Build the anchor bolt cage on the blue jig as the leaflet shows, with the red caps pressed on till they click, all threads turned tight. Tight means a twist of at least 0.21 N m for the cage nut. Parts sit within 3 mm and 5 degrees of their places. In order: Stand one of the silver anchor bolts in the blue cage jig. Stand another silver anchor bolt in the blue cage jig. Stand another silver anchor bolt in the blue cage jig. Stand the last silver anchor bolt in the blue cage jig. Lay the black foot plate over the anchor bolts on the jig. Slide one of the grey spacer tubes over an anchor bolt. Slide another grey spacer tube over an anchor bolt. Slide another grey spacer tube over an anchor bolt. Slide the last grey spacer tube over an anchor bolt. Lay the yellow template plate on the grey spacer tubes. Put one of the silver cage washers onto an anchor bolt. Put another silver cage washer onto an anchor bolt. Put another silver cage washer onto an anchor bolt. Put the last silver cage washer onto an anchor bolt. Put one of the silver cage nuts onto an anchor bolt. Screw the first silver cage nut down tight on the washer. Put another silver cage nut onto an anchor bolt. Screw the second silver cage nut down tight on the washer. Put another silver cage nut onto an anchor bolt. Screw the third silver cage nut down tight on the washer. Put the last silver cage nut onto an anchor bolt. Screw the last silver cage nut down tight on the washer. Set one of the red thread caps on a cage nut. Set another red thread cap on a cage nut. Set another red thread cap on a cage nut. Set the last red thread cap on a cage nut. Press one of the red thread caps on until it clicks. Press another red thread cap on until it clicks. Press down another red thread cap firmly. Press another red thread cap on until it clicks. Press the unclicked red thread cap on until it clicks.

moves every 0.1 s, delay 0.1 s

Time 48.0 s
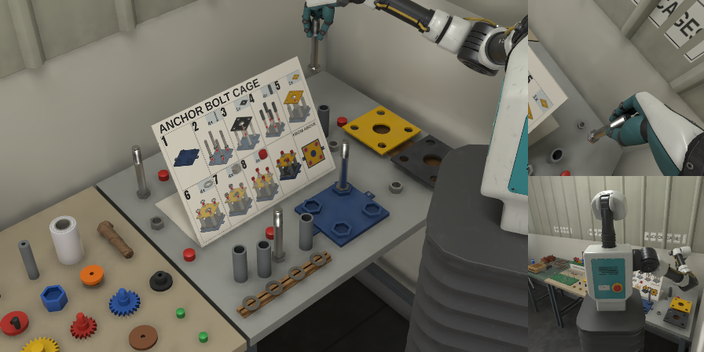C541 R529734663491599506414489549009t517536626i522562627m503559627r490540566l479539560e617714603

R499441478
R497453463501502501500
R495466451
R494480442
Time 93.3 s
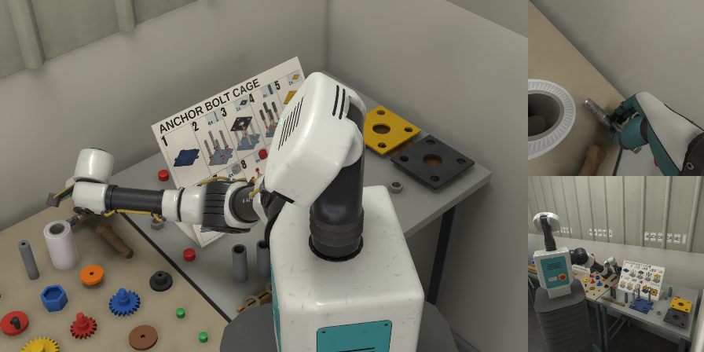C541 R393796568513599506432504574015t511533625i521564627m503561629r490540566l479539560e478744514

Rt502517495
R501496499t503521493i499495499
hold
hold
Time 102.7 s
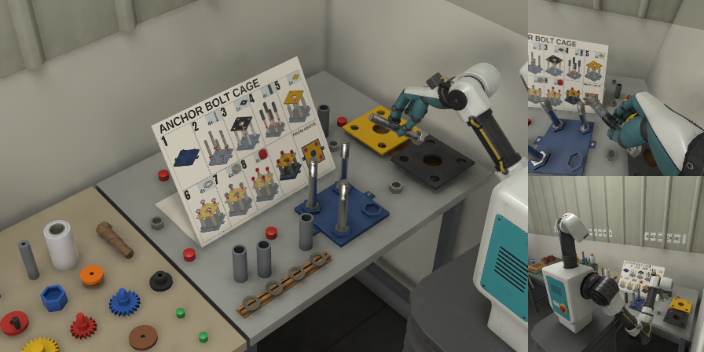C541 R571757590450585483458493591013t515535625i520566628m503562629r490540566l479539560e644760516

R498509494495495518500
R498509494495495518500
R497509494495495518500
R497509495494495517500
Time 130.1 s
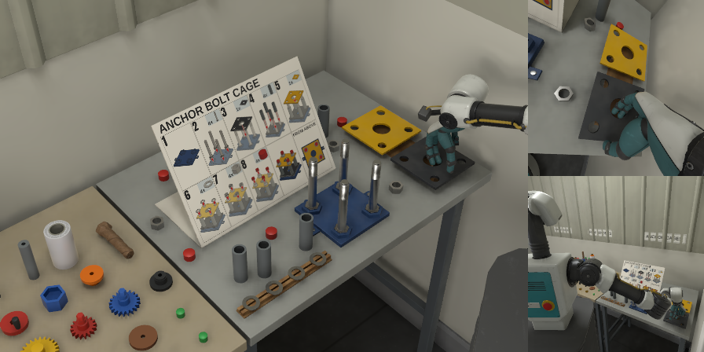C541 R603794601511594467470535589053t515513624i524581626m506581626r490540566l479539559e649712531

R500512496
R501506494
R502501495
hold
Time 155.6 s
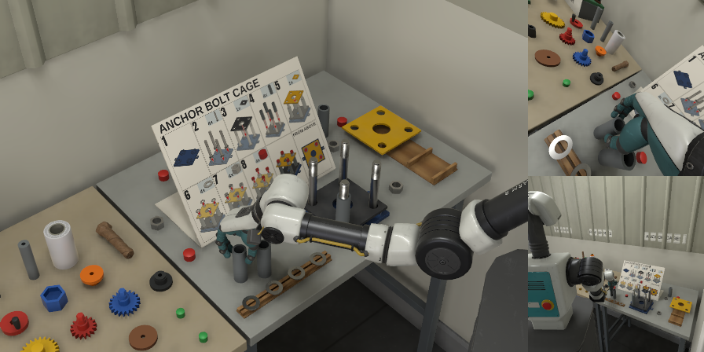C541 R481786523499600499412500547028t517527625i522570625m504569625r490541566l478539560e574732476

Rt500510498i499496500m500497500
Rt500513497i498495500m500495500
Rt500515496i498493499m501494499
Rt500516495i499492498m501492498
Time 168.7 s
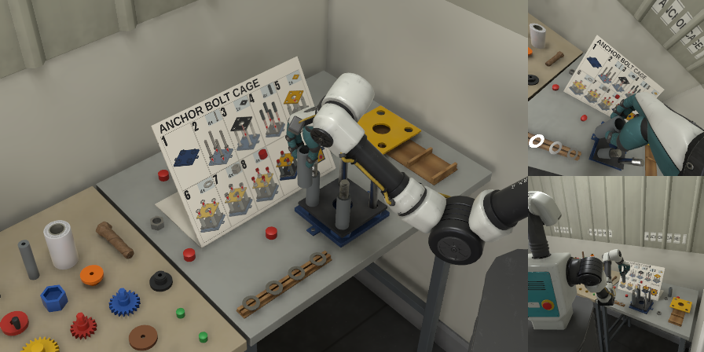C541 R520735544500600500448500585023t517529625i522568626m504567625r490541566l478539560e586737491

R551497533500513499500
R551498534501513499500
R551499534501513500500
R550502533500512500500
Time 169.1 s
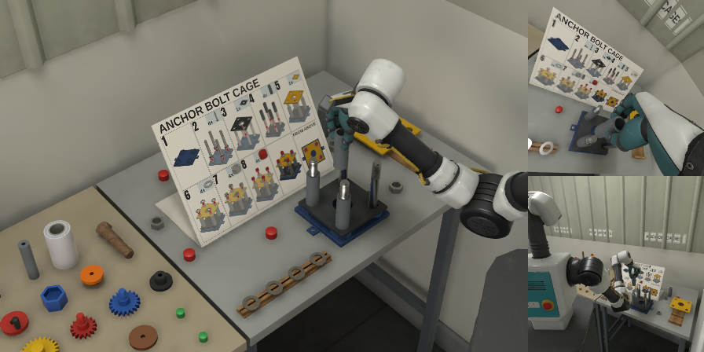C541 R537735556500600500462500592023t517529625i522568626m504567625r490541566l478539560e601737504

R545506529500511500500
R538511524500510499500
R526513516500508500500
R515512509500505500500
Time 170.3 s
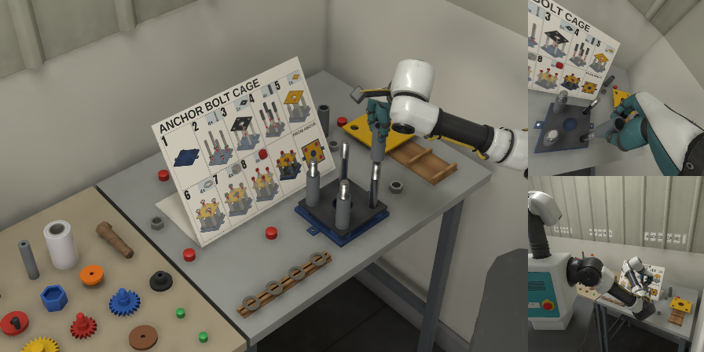C541 R557744570500600499479501598023t517529625i522568626m504567625r490541566l478539560e634727523

R500510498
R499513498
R499519498
R500528499
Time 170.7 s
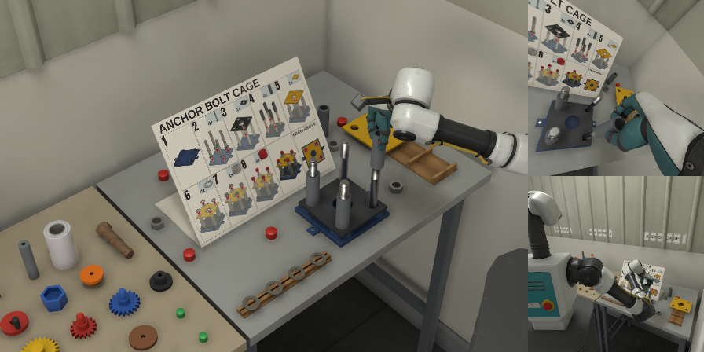C541 R557749570499600498479501598023t517529625i522568626m504567625r490541566l478539560e635728522

R500537499
R500543499
R500545499
R500540499
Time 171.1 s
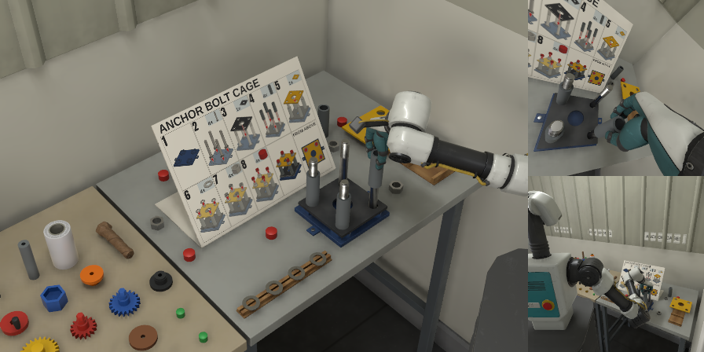C541 R557764570499600498479502598023t517529625i522568626m504567625r490541566l478539560e635734515

R500534499
R500525498
R500516498
R500507499
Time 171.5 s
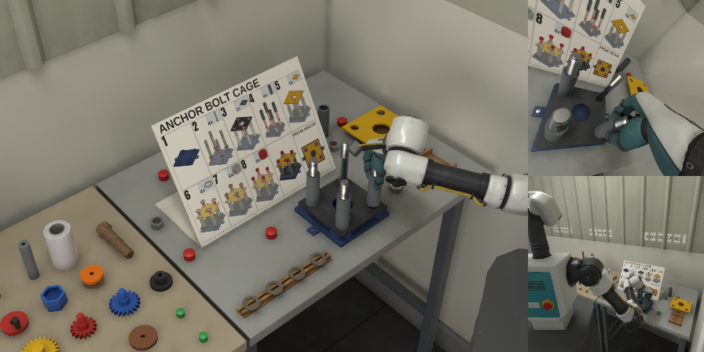C541 R557777570499600498479502598023t517529625i522568626m504567625r490541566l478539560e634739508

hold
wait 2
Rt499501500i499500500m500499500
Rt501500500i500500501m500499500
Rt500498500i500502500m500502500
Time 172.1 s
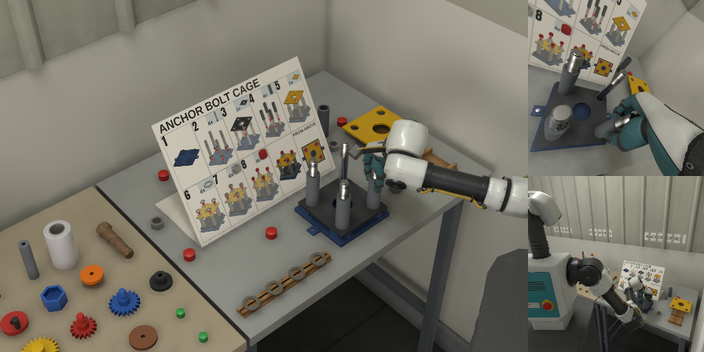C541 R557778570499600499479501598025t517528625i522569626m504568626r490541566l478539560e634739507

R499498499t500497500i500504500m500504500
R499491499t499488499i500510499m500511500
R499482499t499488499i501510499m501511500
R500474499t499492499i501504499m502504499
R500469498i501500500
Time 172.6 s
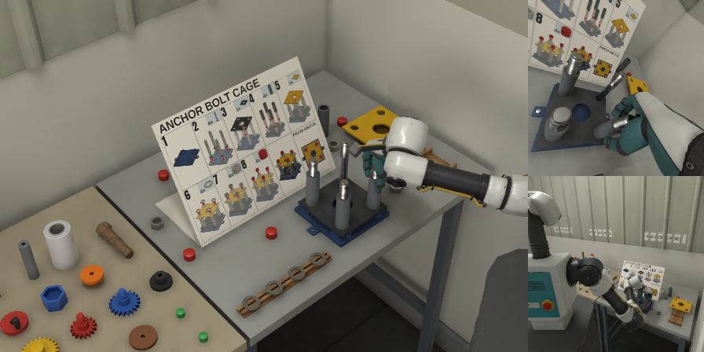C541 R557775570499600499479501598047t516517625i523579625m504579626r490541566l478539560e634738509

R500462499t499500500m501498500
R498457501
R489461513500497500500
R480471524500495500500
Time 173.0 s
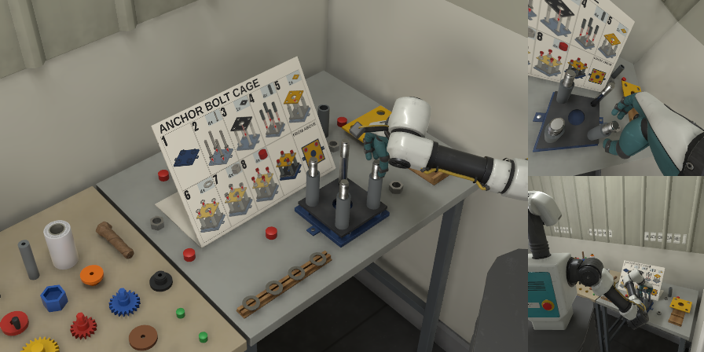C541 R557760570499600499479501598047t515516625i523578626m506577625r490541566l478539560e634733516

R476482530500494500500
R477488528501495500500
R482492522501496500500
R488494515
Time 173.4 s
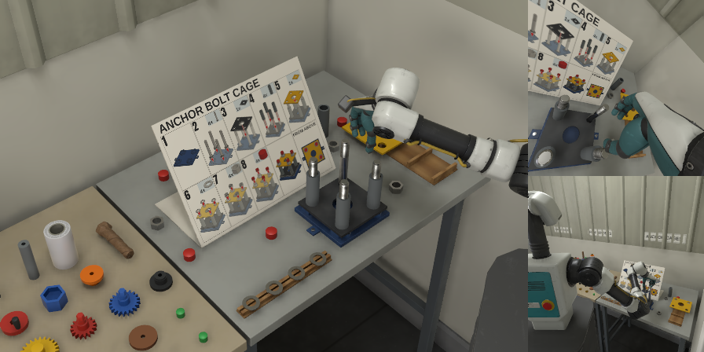C541 R548754581499600499472501596047t515516625i523578626m506577625r490541566l478539560e622730520

R494496507501499500500
hold
R500498499
hold
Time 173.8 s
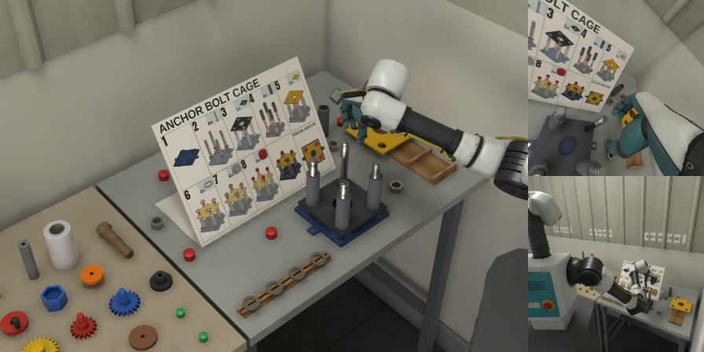C541 R546753584499600499470500596047t515516625i523578626m506577625r490541566l478539560e619730520

hold
B502497500
B506487500
B512474499
B517462498
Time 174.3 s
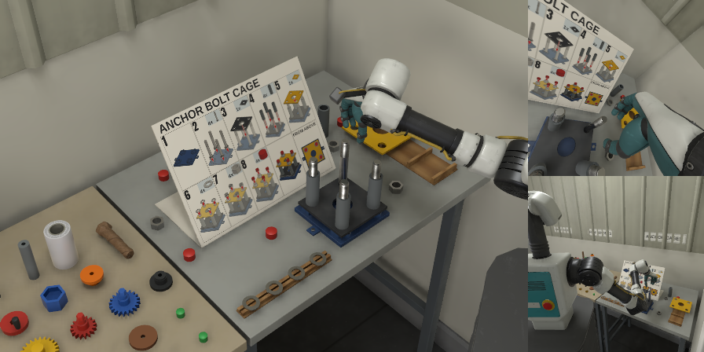C541 R546752586499600500470500596047t515516625i523578626m506577625r490541566l478539560e619730526

B522452498
B525446498
B526444498
B524448498
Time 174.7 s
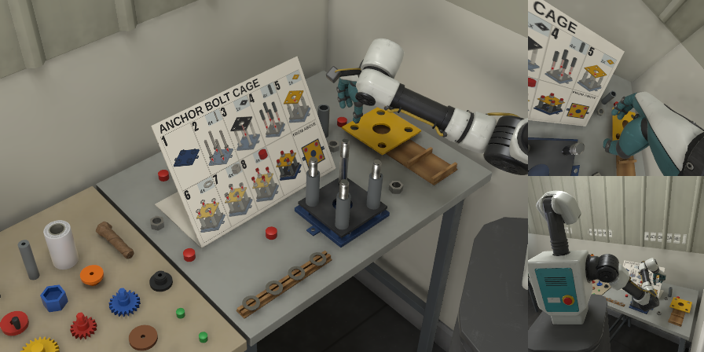C541 R545754611499600499471500596047t515516625i523578626m506577625r490541566l478539560e618730550

B521454499
B517465499
B511477499
hold
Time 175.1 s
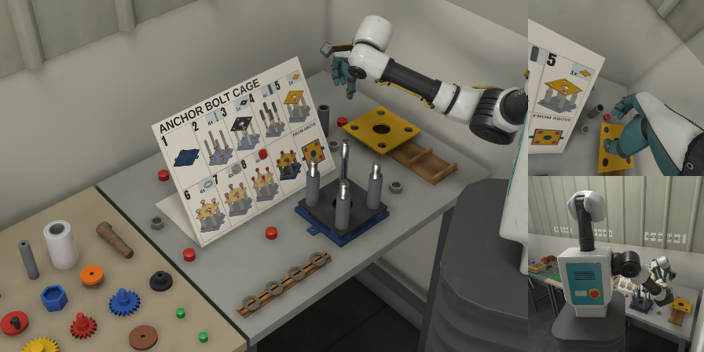C541 R544754630499600499471501596047t515516625i523578626m506577625r490541566l478539560e617730564

hold
hold
hold
hold
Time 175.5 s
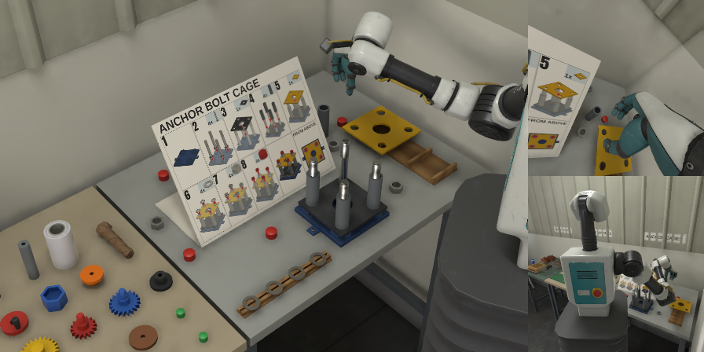C541 R544753631499600500471500596047t515516625i523578626m506577625r490541566l478539560e617730567

hold
hold
hold
hold
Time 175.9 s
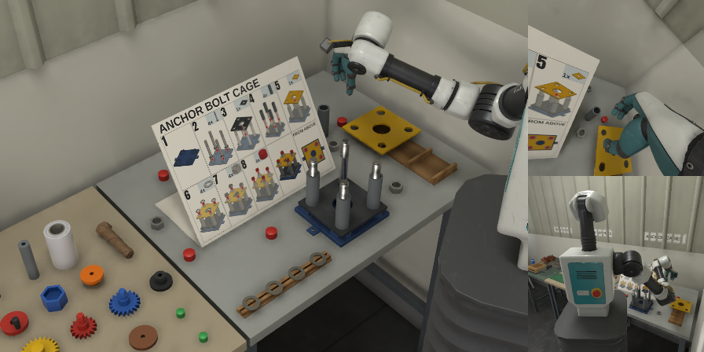C541 R544754633499600499472500596047t515516625i523578626m506577625r490541566l478539560e617730567

hold
hold
hold
hold
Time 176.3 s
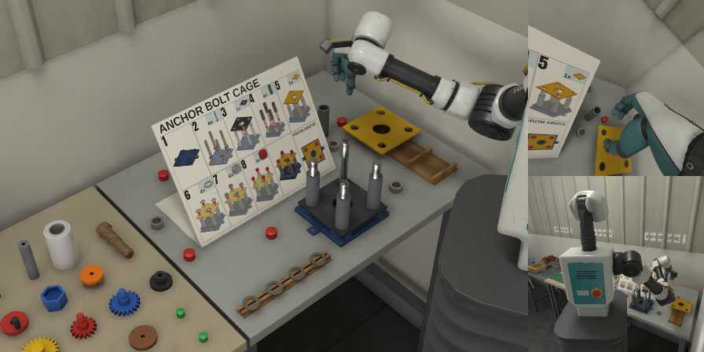C541 R544753632499600500472500596047t515516625i523578626m506577625r490541566l478539560e617730567

hold
hold
R496506504500499500500
R491515510500498500500
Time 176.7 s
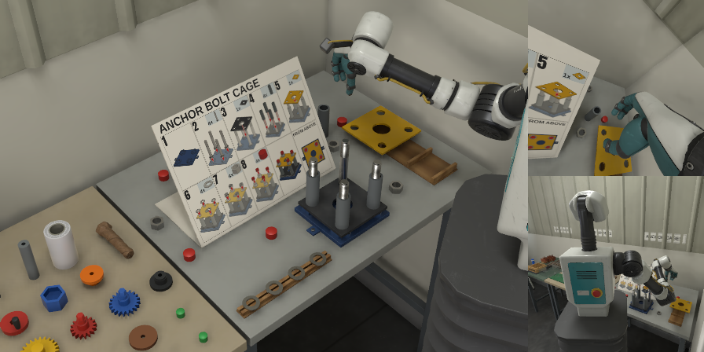C541 R544753632499600500471500596047t515516625i523578626m506577625r490541566l478539560e617730567

R486527518500496500500
R482533523501495500500
R481536525501495500500
R482534524501496500500
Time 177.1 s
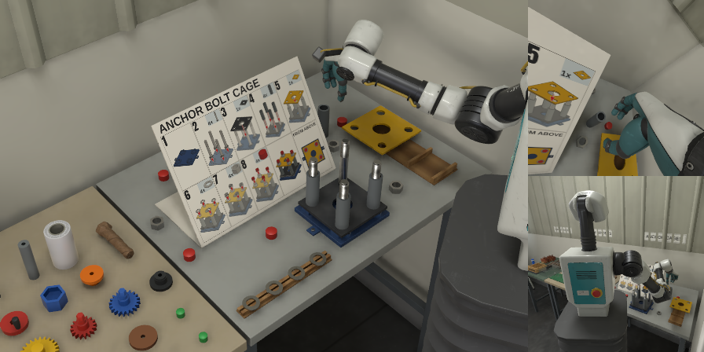C541 R538766641500600499466501594047t515516625i523578626m506577625r490541566l478539560e606730565

R486527518501497500500
R491518512501497500500
R495509506
hold
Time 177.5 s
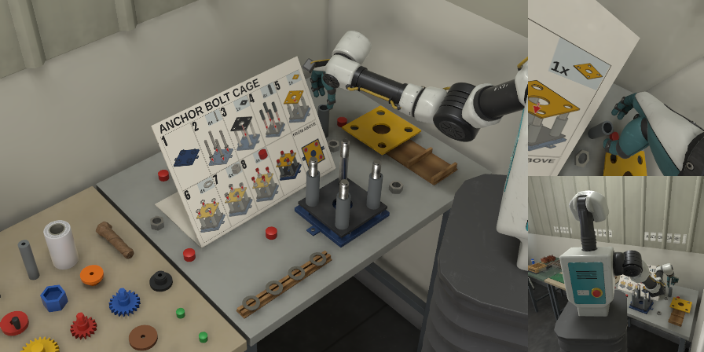C541 R533775647500600499462501593047t515516625i523578626m506577625r490541566l478539560e598728564

hold
hold
hold
R500506499
R501514499
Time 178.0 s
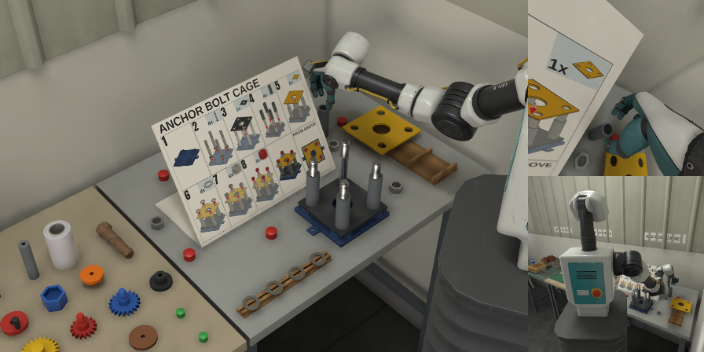C541 R533775647500600500462500593047t515516625i523578626m506577625r490541566l478539560e597727564

R501521499
R501521499
R500517498
R501511498
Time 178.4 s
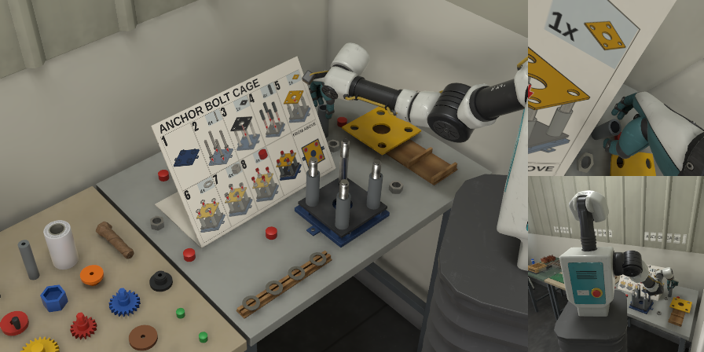C541 R533784647500600500462500593047t515516625i523578626m506577625r490541566l478539560e595727563

R501505499
R501501499
hold
hold
Rt502515500i498490500m498489500
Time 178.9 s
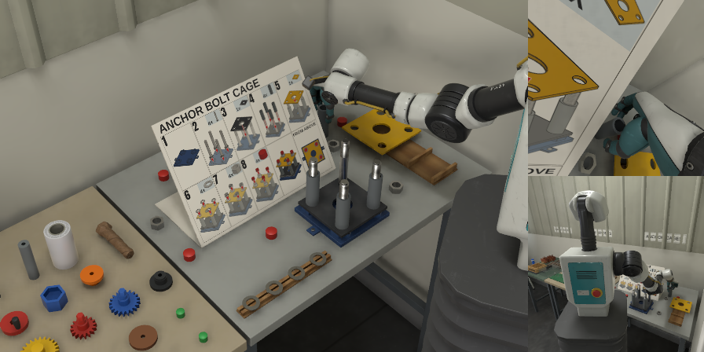C541 R533786648500600500462500593047t515516625i523578626m506577625r490541566l478539560e594727563

hold
Rt501512500
Rt500507500
Rt500509498m500497499
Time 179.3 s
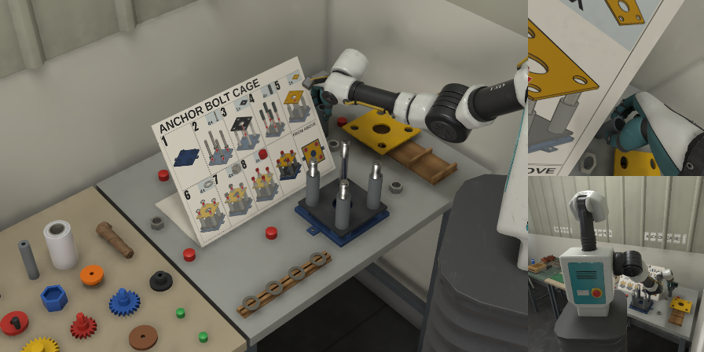C541 R533786647500600500462500593025t517528625i521568626m504568626r490541566l478539560e594727563

Rt500512497i499497499m500495498
Rt501514496i499496499m501493498
Rt500514495i499494498m501492497
Rt500515495i500493498m501490497
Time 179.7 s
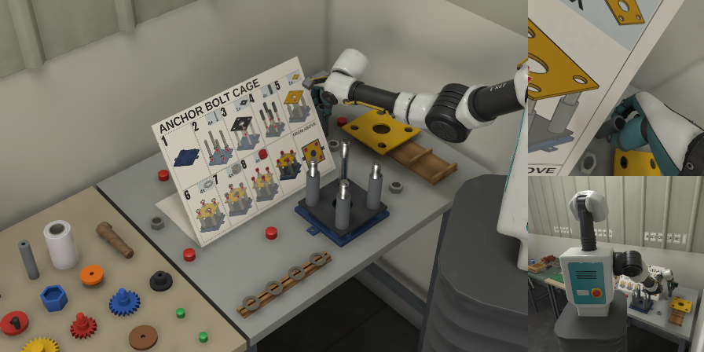C541 R533786647500600500462500593023t517530625i521569626m504568626r490541566l478539560e594727563

Rt499516495i500491498m501489497
hold
hold
hold
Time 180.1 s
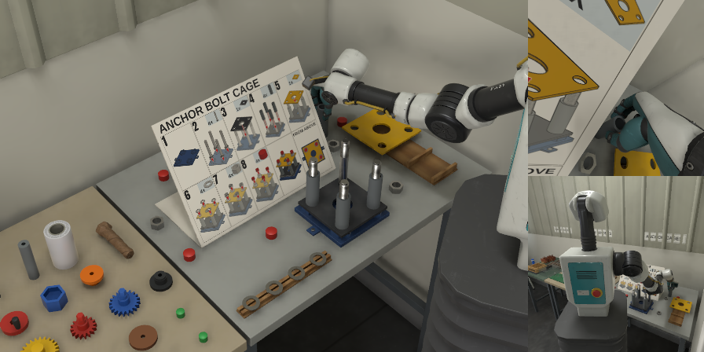C541 R533786648500600500462500593023t517530625i521568625m504567626r490541566l478539560e594727563

R501488498
R501476498
R500461499501499501500
R500451499500498501500
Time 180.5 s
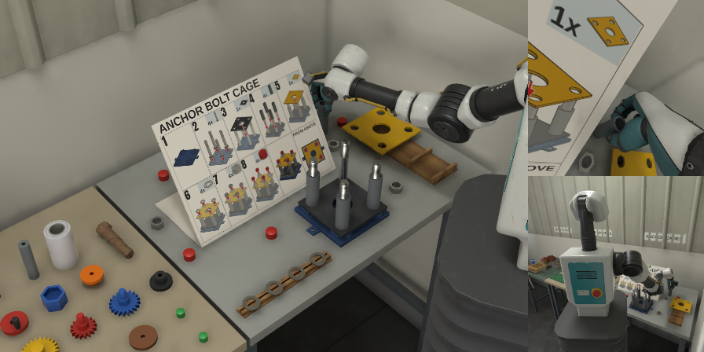C541 R533780647500600500462500592023t517530625i521568625m504567626r490541566l478539560e597727564

R501442499500497500500
R501438498500497500500
R501437494500497500500
R502439487500496500500
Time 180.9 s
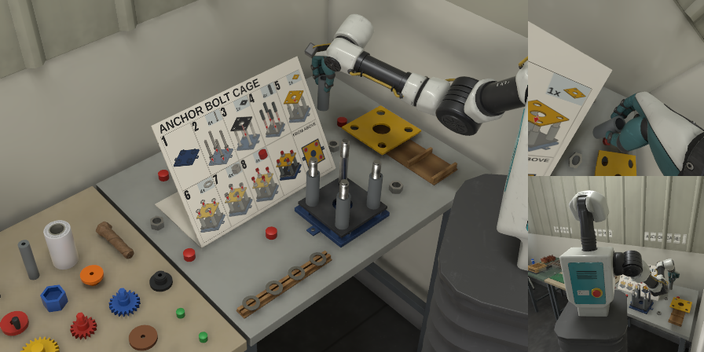C541 R533761647499600500459499591023t517530625i521568625m504567626r490541566l478539560e600726567

R504447473
R506456460500496500500
R508472448499497499500
R508483442499497499500
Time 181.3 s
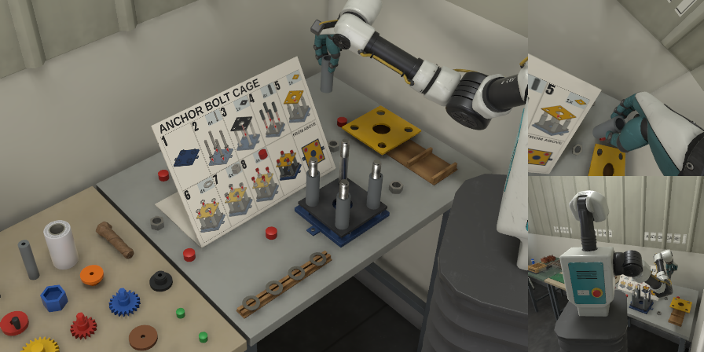C541 R535741634500600501454499589023t517530625i521568625m504567626r490541566l478539560e608726570

R508493438499497500500
R508497438499496500500
R509499437499496500500
R509500439499497500500
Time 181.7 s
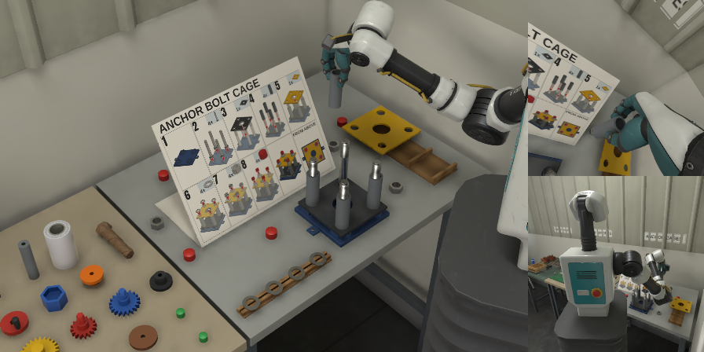C541 R538740614500600501451499587023t517530625i521568625m504567626r490541566l478539560e614731565

R508500444499498500500
R506501452499498499500
R504503464500498499500
R502505475
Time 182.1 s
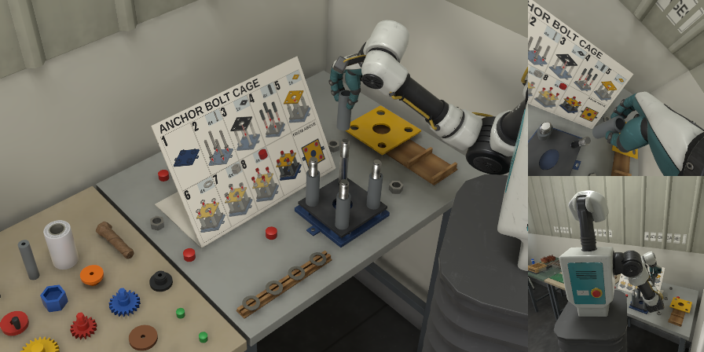C541 R541740594500600500448500585023t516530625i521568625m504567626r490541566l478539560e614740552

R501504486500499500500
R500502493
hold
R500498498499500500500
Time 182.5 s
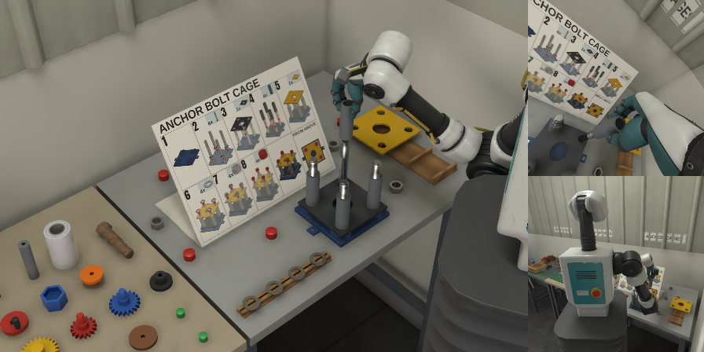C541 R542742589500600500447500585023t516530625i521568625m504567626r490541566l478539560e613744545

hold
hold
hold
hold
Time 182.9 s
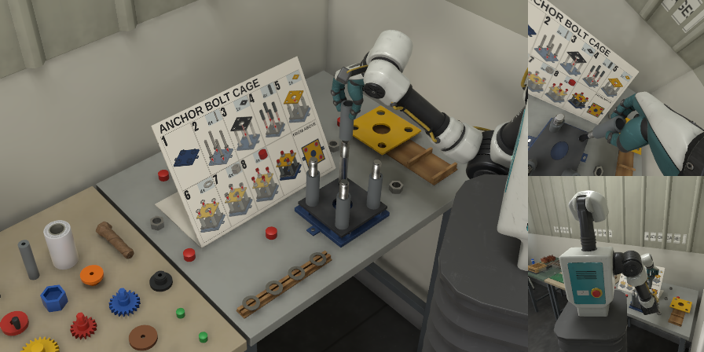C541 R542742589500600499447500585023t516530625i521568625m504567626r490541566l478539560e613744545

hold
R499498499
hold
R499498499
hold
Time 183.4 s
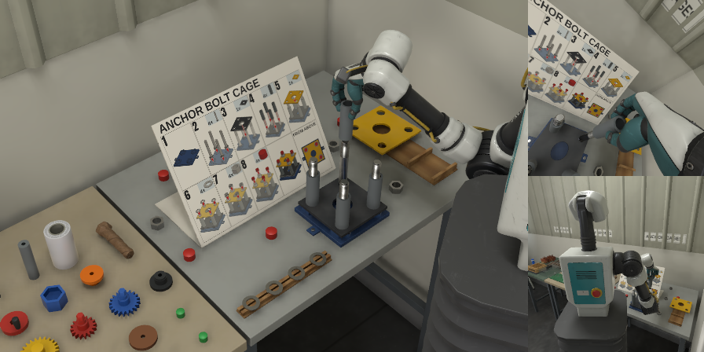C541 R541742589500600499447500585023t516530625i521568625m504567626r490541566l478539560e612744545

hold
R499501497503500499500
R499504496506500498500
R499508496
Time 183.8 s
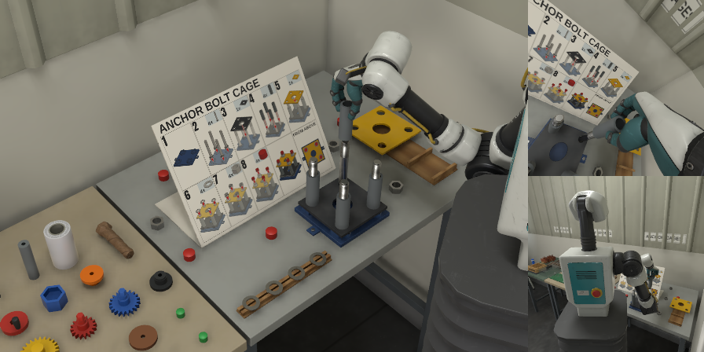C541 R541744589501600503447498585023t516530625i521568625m504567626r490541566l478539560e611745541

R500510497503500499500
R501513498
R501517499
R500526499
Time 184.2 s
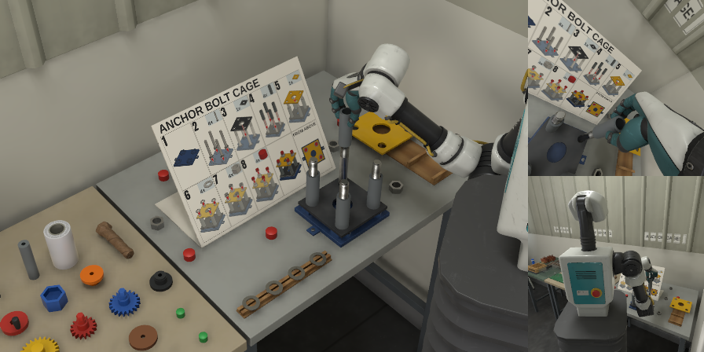C541 R541748589502600505447497585023t516530625i521568625m504567626r490541566l478539560e612746538

R500535499
R500543498
R500546498
R500544498
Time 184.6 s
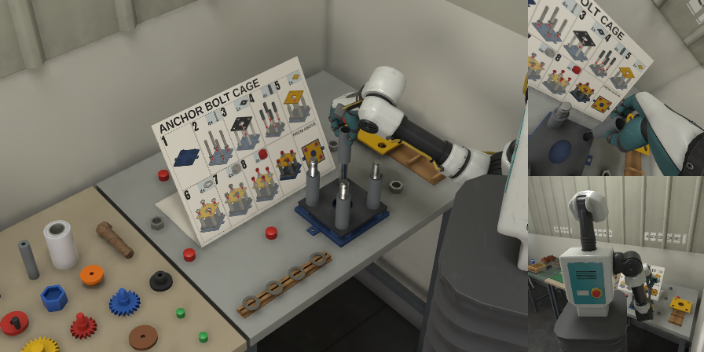C541 R541763589502600505447497585023t516530625i521568625m504567626r490541566l478539560e618748534

R500539499
R500528499
R500518499
R500507499
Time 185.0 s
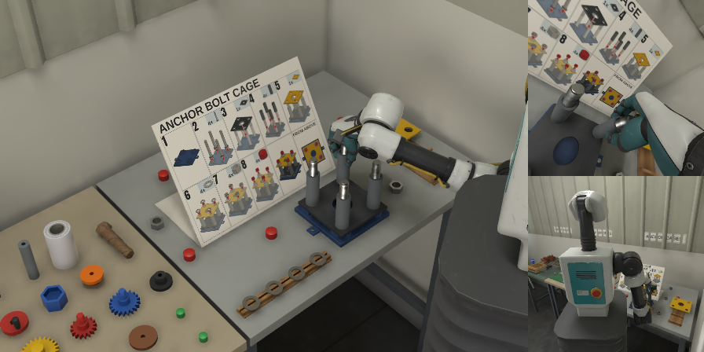C541 R541778589502600505447497585023t516530625i521568625m505567626r490541566l478539560e622750528

R500501499
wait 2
R500499499t499501500i500499500m500499500
Rt499500500i500499500m500499500
Rt500498500i500502500m500502500
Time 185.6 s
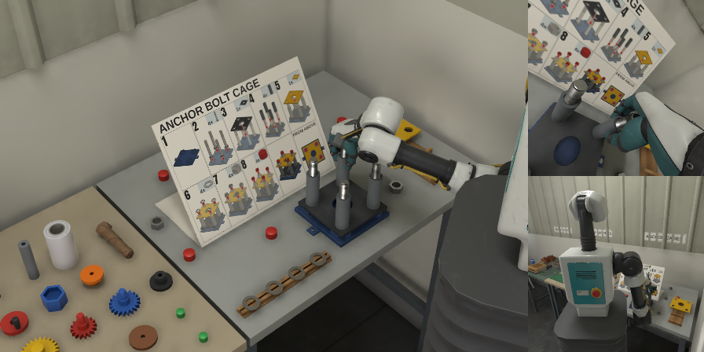C541 R541779589502600505447497585024t516529625i521568625m504568626r490541566l478539560e622750528

Rt500497500i500504500m500504500
Rt500489499i500511500m500510499
Rt499485500i501514500m501513499
Ri502508500m501509499
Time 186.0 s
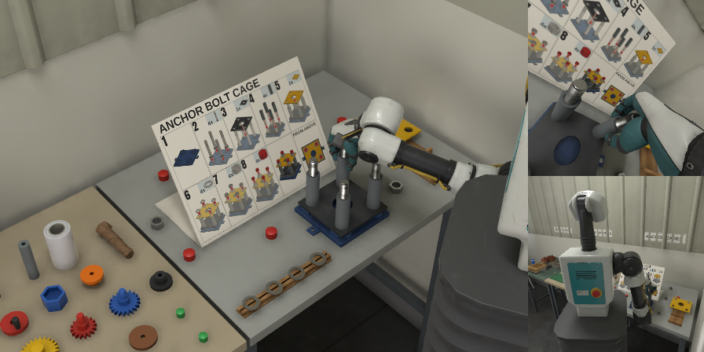C541 R541779589502600505447497585040t516521625i522576626m504575626r490541566l478539560e622750528

Rm501504500
Rm501500500
hold
hold
hold
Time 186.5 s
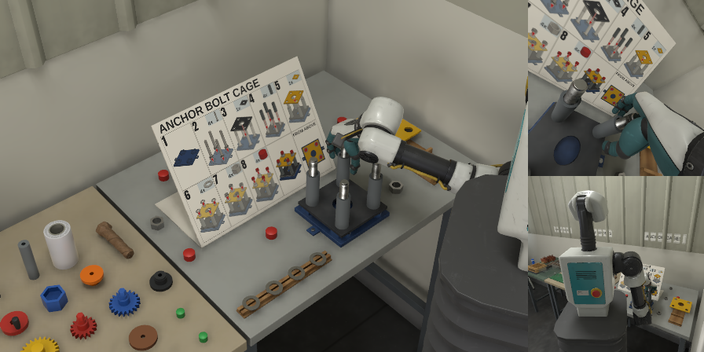C541 R541779589502600505447497585055t515512625i523582626m506581626r490541566l478539560e622750528

R499493499
R499485499
R499474499
R500466499
R503462503
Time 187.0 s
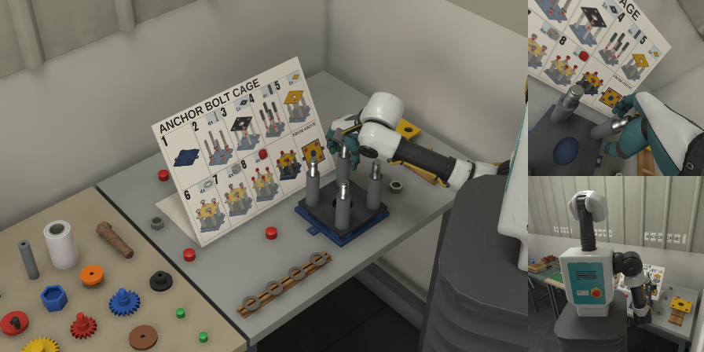C541 R541774589502600505447497585055t515512625i523582626m506581626r490541566l478539560e622750529

R508463509498501499500
R515477520495503498500
R523500532493505497500
R530521540492506496500
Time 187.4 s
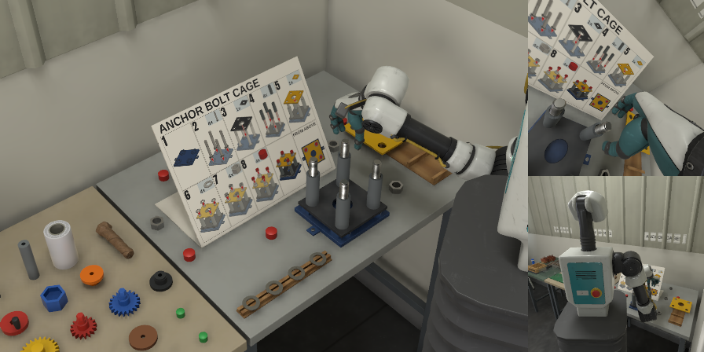C541 R544761592503600503448499586055t515512625i523582626m506581626r490541566l478539560e622747540

R533529543491506496500
R533530542491506497500
R532529541491506497500
R532530541491507497500
